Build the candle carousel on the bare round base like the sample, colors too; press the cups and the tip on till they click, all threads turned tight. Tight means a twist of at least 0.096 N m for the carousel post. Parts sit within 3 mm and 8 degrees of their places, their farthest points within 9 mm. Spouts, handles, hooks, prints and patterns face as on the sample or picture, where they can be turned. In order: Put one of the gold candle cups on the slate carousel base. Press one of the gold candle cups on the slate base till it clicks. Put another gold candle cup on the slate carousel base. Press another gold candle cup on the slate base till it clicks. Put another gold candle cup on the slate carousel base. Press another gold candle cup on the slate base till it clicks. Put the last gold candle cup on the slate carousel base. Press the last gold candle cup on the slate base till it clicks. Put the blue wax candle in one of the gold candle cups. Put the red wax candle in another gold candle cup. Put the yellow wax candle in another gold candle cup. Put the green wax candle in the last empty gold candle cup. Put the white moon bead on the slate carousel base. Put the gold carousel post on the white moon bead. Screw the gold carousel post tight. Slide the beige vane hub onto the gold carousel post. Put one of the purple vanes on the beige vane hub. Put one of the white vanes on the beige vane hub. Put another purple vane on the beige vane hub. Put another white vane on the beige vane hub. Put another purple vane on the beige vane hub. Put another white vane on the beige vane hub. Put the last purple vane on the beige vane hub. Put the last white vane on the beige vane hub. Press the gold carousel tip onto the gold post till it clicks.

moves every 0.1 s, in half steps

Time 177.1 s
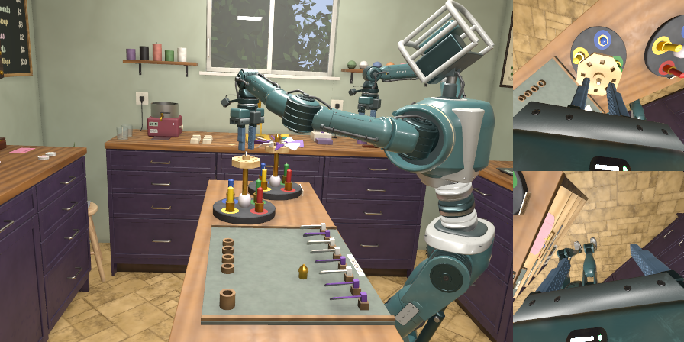C515 R614564682500600500559500581110e689502681 L495569587500600501569499573032e530533523

L500498500
hold
hold
B500499502
B503495506
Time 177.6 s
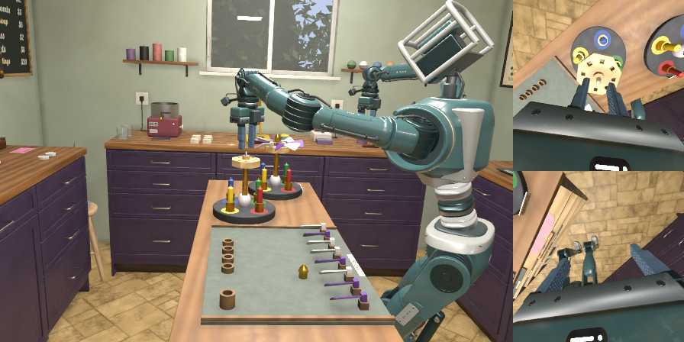C515 R614564682500600500559500581110e689502681 L495568587500600501568499573032e530532523

B507489512
L499500503 B511483519
B514478525
B517474530
